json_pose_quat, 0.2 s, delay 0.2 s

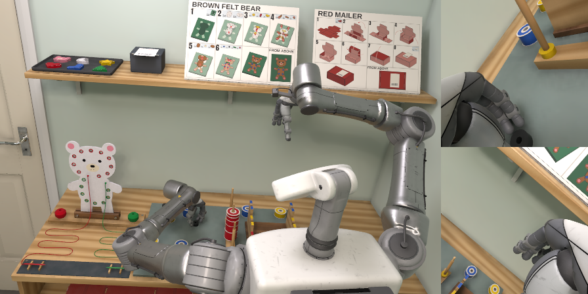R 555 -37 562, 0 0 -100, 100 0 0, 104, tips 9 -10 133, 25 112 135, 7 113 135, -11 113 131. L 742 218 32, 1 -1 -100, -69 72 -1, 30, tips 15 -27 134, 26 -73 136, 7 -73 135, -11 -43 72. Base. Camera -537 326 1058, 88 -13 -46, -11 -99 7
{"right": {"position": [0.555, -0.037, 0.562], "rotation": [0.000, -0.707, -0.707, 0.002], "gripper": 0.104, "thumb": [0.009, -0.010, 0.133], "index": [0.025, 0.112, 0.135], "middle": [0.007, 0.113, 0.135], "ring": [-0.011, 0.113, 0.131]}, "left": {"position": [0.742, 0.218, 0.032], "rotation": [0.001, -0.372, 0.928, -0.006], "gripper": 0.030, "thumb": [0.015, -0.027, 0.134], "index": [0.026, -0.073, 0.136], "middle": [0.007, -0.073, 0.135], "ring": [-0.011, -0.043, 0.072]}, "base": [0.000, 0.000, 0.000]}

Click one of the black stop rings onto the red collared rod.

{"left": {"position": [0.742, 0.217, 0.028], "rotation": [0.002, -0.372, 0.928, -0.006], "gripper": 0.019, "thumb": [0.016, -0.033, 0.134], "index": [0.026, -0.069, 0.135], "middle": [0.007, -0.069, 0.134], "ring": [-0.011, -0.044, 0.071]}}
